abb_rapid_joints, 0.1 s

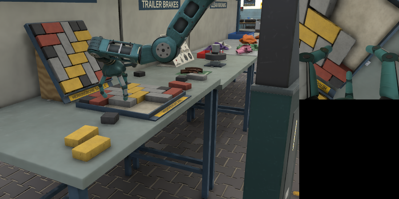R joints -20 27 71 -54 -104 -90, 520 35 76, 3 -23 -97, -15 96 -23, 99, tips 0 -57 152, 50 29 153, -50 29 153. Torso joints 787. Base. Camera -313 928 414, 57 -77 -29, -81 -59 -2
MoveAbsJ [-20.2,26.7,71.2,-53.9,-103.8,-90.0], vmax, fine, tool0;
g_MoveTo 98.5;
Set_thumb [0.0,-57.5,152.3];
Set_index [49.7,28.7,153.0];
Set_middle [-50.1,28.9,152.7];
Set_torso [787.4];
Set_base [0.0,0.0,0.0];

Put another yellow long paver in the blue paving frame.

MoveAbsJ [-26.7,24.6,75.9,-52.5,-107.9,-90.6], vmax, fine, tool0;
g_MoveTo 98.2;
Set_thumb [0.0,-57.3,152.3];
Set_index [49.6,28.6,153.1];
Set_middle [-50.2,28.4,152.8];
